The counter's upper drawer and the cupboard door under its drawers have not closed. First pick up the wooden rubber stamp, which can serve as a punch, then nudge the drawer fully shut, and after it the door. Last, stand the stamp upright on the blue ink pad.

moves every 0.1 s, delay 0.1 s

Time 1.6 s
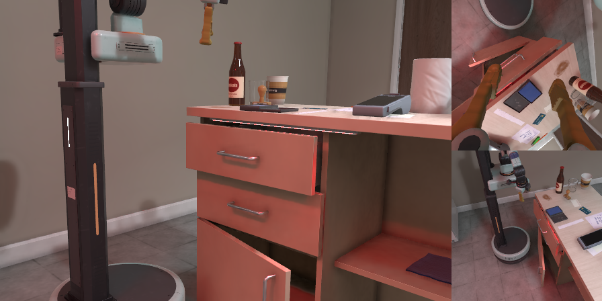C509 R482472534489591539505461592072e452405544

R513510529506518506500
R513510529507517507500
R514510529507517507500
R514510529507518507500
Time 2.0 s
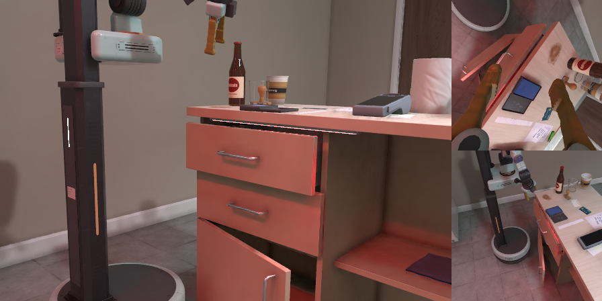C509 R488477548491586551535455582072e456407546

R514509529507518507500
R514508529507517507500
R514508529507517507500
R515508529507517507500
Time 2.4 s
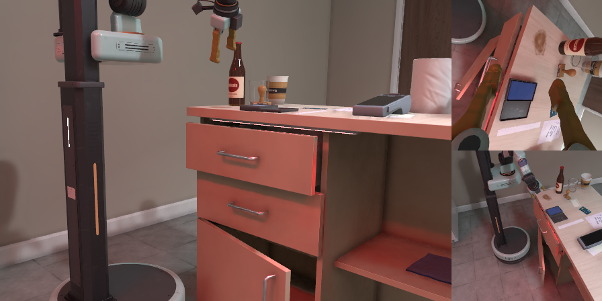C509 R493480558495580559557453568072e458408547

R515508528507517507500
R515508528508517507500
R515507527508517507500
R515507527507517507500
